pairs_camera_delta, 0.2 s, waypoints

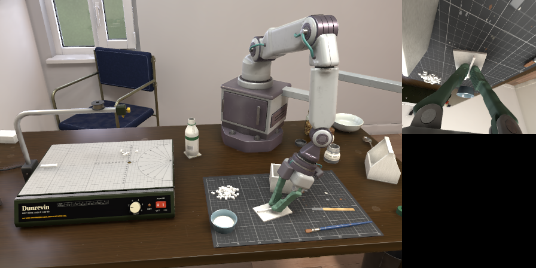R 201 188 826, -41 84 34, 21 46 -86, 3. Camera 1330, 0 -88 -47

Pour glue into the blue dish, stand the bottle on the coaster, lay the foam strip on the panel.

position x=+0 y=-1 z=+0 grip=+12
